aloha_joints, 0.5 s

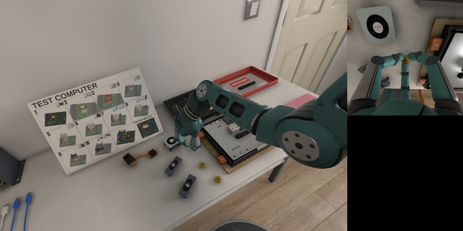R joints -53 8 77 37 -65 112, 258 336 39, 0 0 -100, 36 -93 0, 14, tips 0 -13 152, 14 8 152, -15 8 152. Torso joints 829. Base. Camera -113 183 559, 65 36 -67, 37 -92 -13
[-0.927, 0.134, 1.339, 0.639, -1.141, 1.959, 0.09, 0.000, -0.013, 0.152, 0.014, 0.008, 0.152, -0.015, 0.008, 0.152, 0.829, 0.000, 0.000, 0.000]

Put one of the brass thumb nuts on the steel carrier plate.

[-0.808, 0.153, 1.446, 0.640, -1.304, 1.947, 0.00, 0.000, 0.007, 0.140, -0.013, -0.005, 0.133, 0.014, -0.008, 0.131, 0.829, 0.000, 0.000, 0.000]
